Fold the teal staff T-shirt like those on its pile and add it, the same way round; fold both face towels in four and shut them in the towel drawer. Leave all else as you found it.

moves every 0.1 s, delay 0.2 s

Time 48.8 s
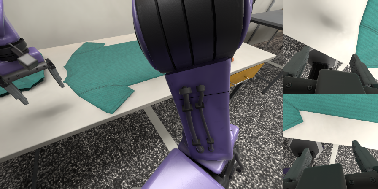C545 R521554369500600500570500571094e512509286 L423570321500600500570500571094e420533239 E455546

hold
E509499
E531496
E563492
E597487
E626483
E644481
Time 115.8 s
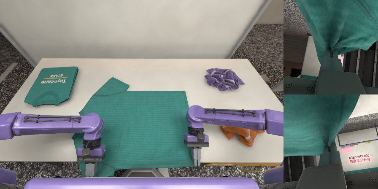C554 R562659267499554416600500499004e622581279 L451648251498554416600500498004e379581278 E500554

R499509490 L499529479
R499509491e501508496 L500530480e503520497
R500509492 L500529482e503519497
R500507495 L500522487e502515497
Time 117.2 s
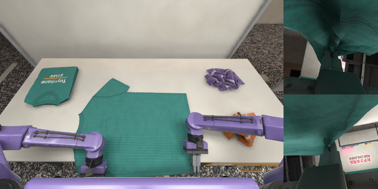C554 R562665262499554416600500499004e622585277 L451664239499554416600500498004e380590277 E500554

R500491506 L499472521
R500492507 L499473523
R500492508 L499474524
R500493509 L499475525e499487502
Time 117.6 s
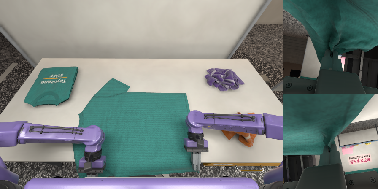C554 R562663264499554416600500499004e622584278 L450657244499555416600500498004e379586277 E500554

R501494510 L499477527
R501494510 L499478529
R500495511 L499478531
R500495512 L499479533
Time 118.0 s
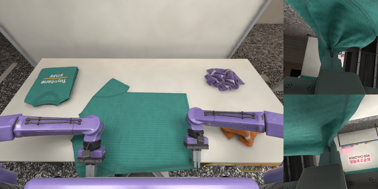C554 R562660267499554416600500499004e622582279 L450649254499554416600500498004e379581278 E500554

R500496513 L499479535
R500496514 L499481536e506487510
R500497514 L499482537e508490511
R500497515 L499486537
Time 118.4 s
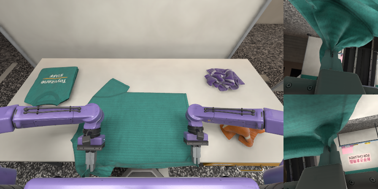C554 R562659270499554416600500499004e621581280 L450643263499554416600500498004e380577280 E500554

R500498515 L499490537
R500499516 L499496537
R500500517 L499501536
R501502518e494503507 L500507536e515502516
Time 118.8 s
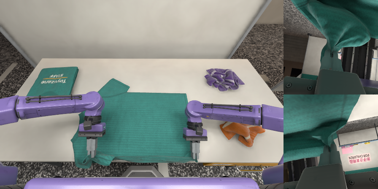C554 R562659275499554416600500499004e620581282 L450639274499554416600500498004e383574284 E500554

R500503518 L500512536
R501504518 L500516535
R500505518 L500518534
R500505518 L499520533
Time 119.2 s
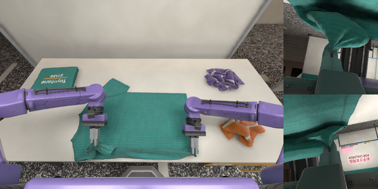C554 R562659280499554416600500499004e618581284 L449641286499554416600500498004e387574289 E500554

R500505517 L499520531
R500504513 L500515522e512510509
R500502507 L500509512e507508505
hold
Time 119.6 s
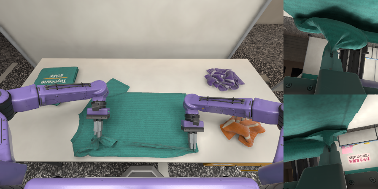C554 R562661286499554416600500499004e615581287 L449647296499554416600500498004e393576294 E500554

hold
L500500500
hold
hold
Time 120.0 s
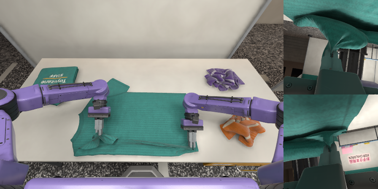C554 R562661287499554416600500499004e614581288 L449648298499554416600500498004e395577296 E500554

hold
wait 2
R501499501 L500492501
R502498502 L500484502
R502498503 L501480504
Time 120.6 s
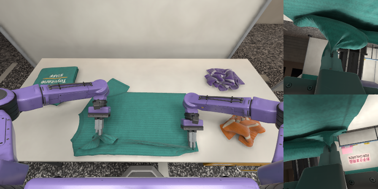C554 R562661287499554416600500499004e614581288 L449648298499554416600500498004e395577295 E500554

R502498503 L501482506
R502499504 L501487507
R502499505 L501492510
R501500507 L501500512
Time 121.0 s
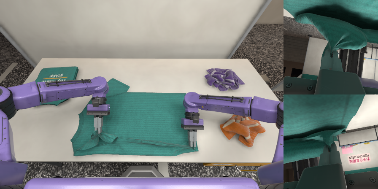C554 R563660288499554416600500499004e614581288 L450643299499554416600500498004e395574295 E500554

R501502508 L501508515
R501504509 L502517519
R502506510 L502524523e517518510
R501507510 L502529524
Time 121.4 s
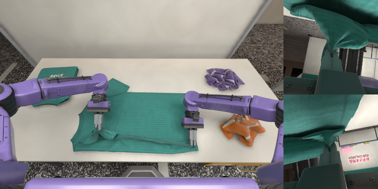C554 R563660290499554416600500499004e613581289 L450642302499554416600500498004e397573297 E500554

R501507510 L501530524
R501506509 L501528521
R501506508 L500525518
R501506507 L501523516
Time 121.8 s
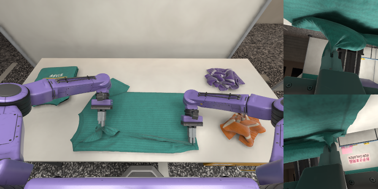C554 R564661292499554416600500499005e611581291 L450650309499554416600500498004e403578301 E500554

R501506507 L501522515
R501506507 L501521514
R501507506 L500520513
R500507505 L500519512
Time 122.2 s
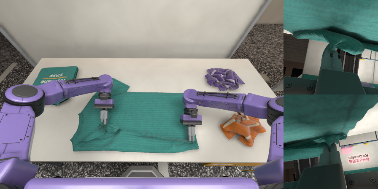C554 R564663295499554416600500499005e609583292 L451657315499554416600500498004e410583303 E500554

R500507505 L500518510
L500513507
hold
hold
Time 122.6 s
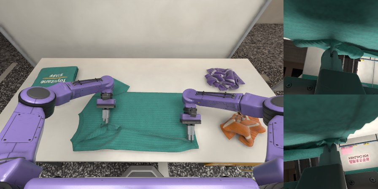C554 R564666297499554416600500499005e607584294 L451664319499554416600500498004e416589305 E500554

hold
hold
hold
hold
hold
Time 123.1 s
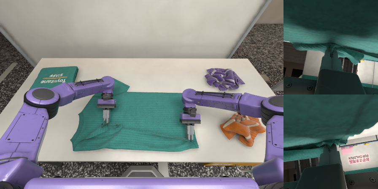C554 R564666297499554416600500499005e607584294 L451665320499554416600500498004e417589305 E500554

R501500500500500500510 L500500501500500500511
R502500500500500500525 L500500501500500500526
R504500501
R504500502501500500515 L500500502500500500515
R505498506503500500500e504500496 L500498505503500500500
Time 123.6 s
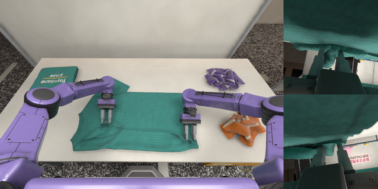C554 R564666297499554416600500499030e607584294 L451665320499554416600500498030e417589305 E500554

R505495511506500500515 L500495509506500500515e495497499
R506491518508500500500 L501490513508500500500
R506488523509500500500 L500487516510500500500
R506485526513500500500 L499484519513500500500
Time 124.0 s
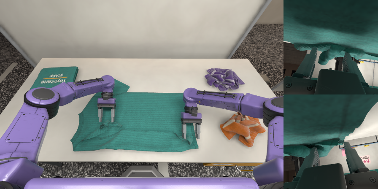C554 R566666299499557418600500499059e608584293 L451665322499557418600500498060e417589305 E500554

R507483527517500500500 L496481522517500500500
R508480528521500500500 L493478524521500499500
R509477528523500500500 L489475525523500499500e469477490
R510475529523500500500e521485479 L486472525523500499500
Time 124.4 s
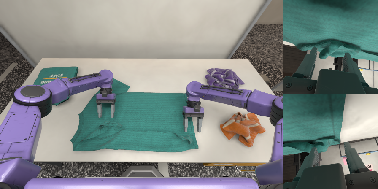C554 R568662307499568427600500498059e611581291 L450660327499568426600500498060e413585304 E500554

R510474529523500499500 L483471525523500500500
R511473529523500499500 L481471522523500500500
R513473527523500499495 L479472519523500500495
R515473525522500500500 L476473514522500499500
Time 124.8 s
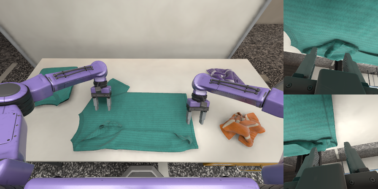C554 R571654316499584445600500498059e617575286 L446652335499584445600500498060e403578301 E500554

R517473523521500500495 L474473510521500499492
R520473522519500500500 L470474507520500499500e463491467
R523472522519500500495 L466475506519500500495
R527472521518500499500 L462476505518500500500
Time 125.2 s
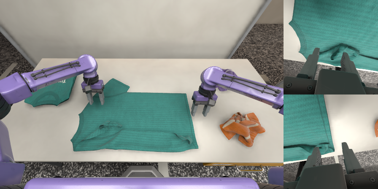C554 R576646324499594467600500498049e623571278 L439644340500594467600500498050e392571294 E500554

R530471520519500499496 L458476505518500500495
R533471518519500499500 L455476503518500500500
R533472516518500500500 L454477502517500500500
R525479511513500500500 L465483501513500500500
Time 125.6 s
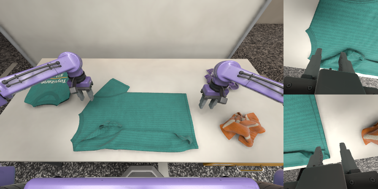C554 R584637331500599486600500498040e628569270 L427636341500599486600500498040e382569282 E500554

hold
hold
hold
hold
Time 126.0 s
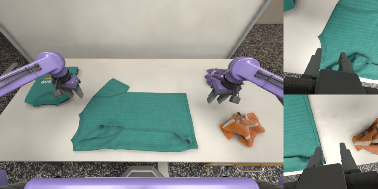C554 R591631334500600500600500498040e631569261 L417631342500600500600500498040e374569270 E500554

hold
B501500500
B509500500
R500500501 L500500500 B524500500
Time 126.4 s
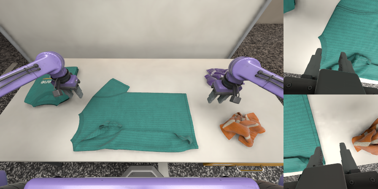C554 R591631334500600500600500498040e631569261 L416631342500600500600500498040e374569270 E500554

B540500500
B551500499
B553500499
B548500499
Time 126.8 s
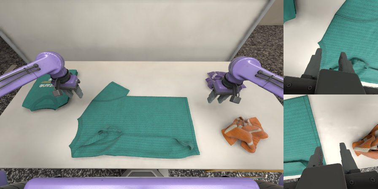C554 R591631335500600501600500498040e631569260 L416630343500600501600500498040e374569269 E500554

B536500500
B520500500
hold
hold
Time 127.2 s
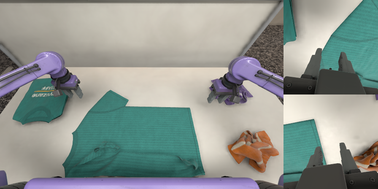C554 R591631334500600499600500498040e631569259 L416631341500600500600500498040e374568268 E500554

hold
hold
hold
hold
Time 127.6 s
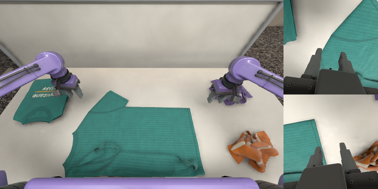C554 R591631335500600500600500498040e631569262 L416631342500600500600500498040e374569271 E500554

hold
hold
R500498499 L500498499
R500493500e500493500 L500493500e500493500
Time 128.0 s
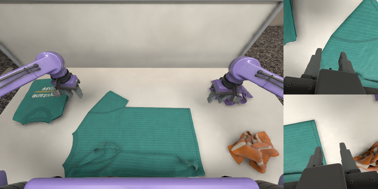C554 R591631335500600500600500498040e631569261 L416631342500600500600500498040e374569270 E500554

R500485501e500485500 L500485501e500485500
R500476500e500477500 L500476500e500477500
R500473499e500473500 L500473499e500473500
R500475499e500474500 L500475499e500474500
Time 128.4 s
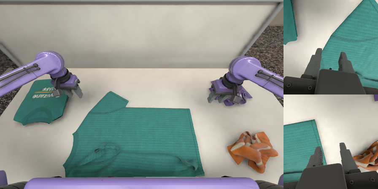C554 R591631334500600500600500498040e631570260 L416631342500600500600500498040e374569269 E500554

R500484500 L500484500
hold
hold
hold
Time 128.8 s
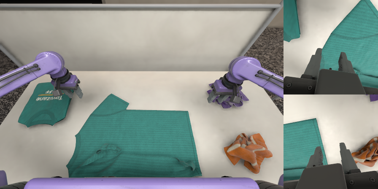C554 R591631335500600500600500498040e631570261 L416631342500600500600500498040e374569270 E500554

hold
hold
R496506501500492500500 L508506507500508500500
R491513502500484500500 L515512514500516500500
R488519504500477500500 L522519520500523500500
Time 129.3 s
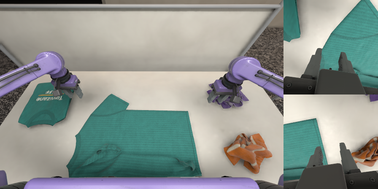C554 R591631335500600500600500498040e631569261 L416631342500600500600500498040e374569270 E500554

R487521505500475500500 L524521523500525500500
R487521505500474500500 L524522523500526500500
R487522503500474500500 L524522522500526500500
R488522503500473500500 L522522521501526500500
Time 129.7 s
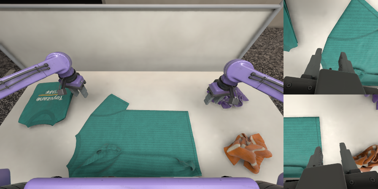C554 R588636336500600500598500521040e630570264 L423636348500600500597500476040e379570279 E500554

R488522503500473500497e497503509 L522522520501526500497e519513523
R489522504500473500500e495506510 L521522520501526500500e519515520
R489522503500474500500e496507510 L520522519501527500500
R489522503500474500500 L519522518500527500500
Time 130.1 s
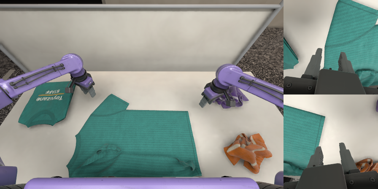C554 R585642337500600500590500545038e629571267 L429642354500600500588500453037e384572285 E500554

R489522503501474500500 L518522517500527500500
R490522503501474500500 L518522517500526500500
R490523502500474500500 L517522516501526500500
R491522502500473500500 L516522515501526500500
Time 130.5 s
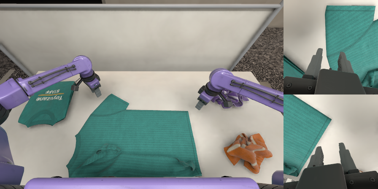C554 R581649338500600500573500568037e627573271 L435649359500600499571500430037e390576291 E500554

R491522502500473500500 L514522515501526500500
R492522503500473500500e495512507 L513523514500526500500
R492522502500474500500e495512508 L512523513500526500500e520518510
R493523502500474500500 L512523512500526500500
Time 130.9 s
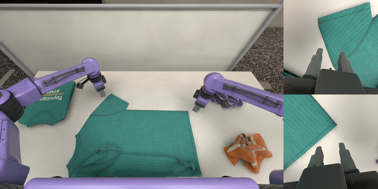C554 R578656338500600500551500586037e625574274 L440656364500600500549500413037e396580296 E500554

R493523502500475501500 L511523511501525500500
R494523502501480500500 L510522511501521500500
R494523502501485500500 L509522510501515500500
R495523501501490500500 L508523510500510500500
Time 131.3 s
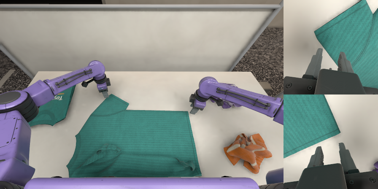C554 R576663339500600500525500597037e623578277 L443663368500600499523500403037e402586299 E500554

R495523501500492500500 L508523509500508500500
R495523501500493500500 L508523508500507500500
R496523501500493500500 L507523508501507500500
R496523501500493500500 L505523507501507500500
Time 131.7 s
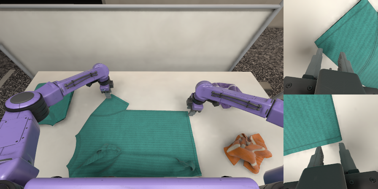C554 R574671340500600500511500599037e621581279 L446670372500600500509500400037e408589301 E500554

R497522501500493500500 L504522506501506500500
R497516500 L503516504500505500500
L502509503
hold
